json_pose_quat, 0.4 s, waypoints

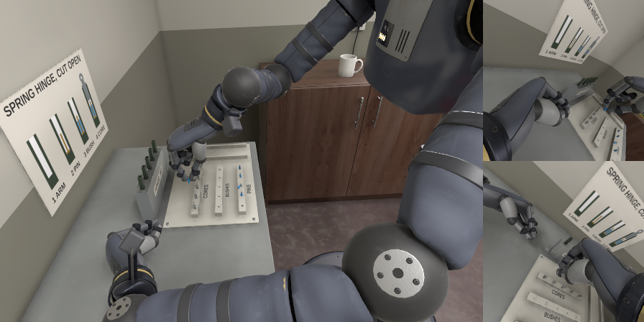R 527 39 109, 8 -1 -100, 100 -3 8, 0, tips 15 40 125, 16 56 126, 6 44 73, -10 40 64, -22 39 58. L 593 139 68, -37 -86 -34, -92 40 0, 0, tips 14 -39 123, 21 -48 125, 4 -49 125, -12 -51 122, -28 -53 110. Base. Camera 436 547 499, -4 -81 -58, -100 7 -3
{"right": {"position": [0.527, 0.039, 0.109], "rotation": [0.031, 0.715, 0.697, 0.028], "gripper": 0.000, "thumb": [0.015, 0.040, 0.125], "index": [0.016, 0.056, 0.126], "middle": [0.006, 0.044, 0.073], "ring": [-0.010, 0.040, 0.064], "little": [-0.022, 0.039, 0.058]}, "left": {"position": [0.593, 0.139, 0.068], "rotation": [0.479, 0.450, -0.685, 0.315], "gripper": 0.000, "thumb": [0.014, -0.039, 0.123], "index": [0.021, -0.048, 0.125], "middle": [0.004, -0.049, 0.125], "ring": [-0.012, -0.051, 0.122], "little": [-0.028, -0.053, 0.110]}, "base": [0.000, 0.000, 0.000]}

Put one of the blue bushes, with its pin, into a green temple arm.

{"right": {"position": [0.613, 0.037, 0.148], "rotation": [0.032, 0.715, 0.697, 0.030], "thumb": [0.015, 0.042, 0.125], "index": [0.016, 0.054, 0.125], "little": [-0.021, 0.039, 0.059]}, "left": {"position": [0.592, 0.139, 0.068], "thumb": [0.014, -0.042, 0.123], "index": [0.022, -0.050, 0.125], "middle": [0.004, -0.049, 0.124], "little": [-0.027, -0.054, 0.110]}}
